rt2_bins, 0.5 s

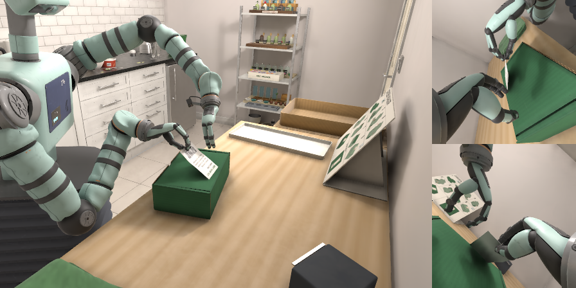R 454 -82 156, 68 -30 -67, 62 -27 74, 0, tips 13 32 104, 17 43 104, 4 42 104. L 536 -8 136, 18 -16 -97, 21 97 -12, 40, tips 13 -13 105, 18 -65 106, 3 -66 105. Base. Camera 429 -884 528, 13 90 -41, 99 -13 2

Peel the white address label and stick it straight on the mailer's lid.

0 124 130 122 128 127 128 255 128 129 128 128 128 128 128 127 128 128 128 128 128 128 128 128 128 128 128 128 128 128 128 128 128 128 128 128
